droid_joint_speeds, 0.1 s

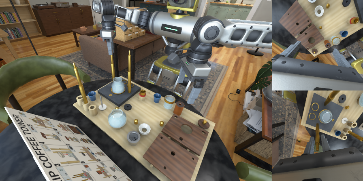R joints 114 60 -99 124 -74 93 -62, 348 -223 1008, 0 0 -100, 82 58 0, 23. L joints 116 57 -104 116 -74 91 8, 385 231 1005, 0 0 -100, -76 -65 0, 110. Torso joints 377. Base. Camera 792 312 1296, -61 -47 -64, -64 77 4

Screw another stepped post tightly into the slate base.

[-0.20, 0.01, 0.22, -0.01, -0.05, 0.08, -1.85, 0.79, 0.00, 0.00, 0.00, 0.00, 0.00, 0.00, 0.00, 0.00, 0.001, 0.000, 0.000, 0.00]
